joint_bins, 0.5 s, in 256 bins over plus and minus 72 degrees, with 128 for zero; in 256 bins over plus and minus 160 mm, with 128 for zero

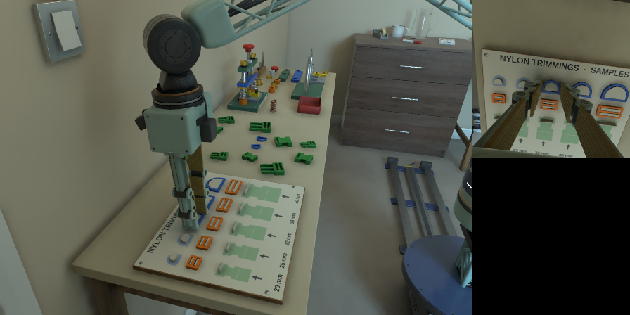R joints -36 62 52 2 70 -145, 851 613 37, -7 0 -100, 0 -100 0, 40. Torso joints 20. Camera 605 1148 484, 24 -84 -48, -96 -28 1

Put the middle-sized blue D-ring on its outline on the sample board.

128 128 128 128 128 128 80 128
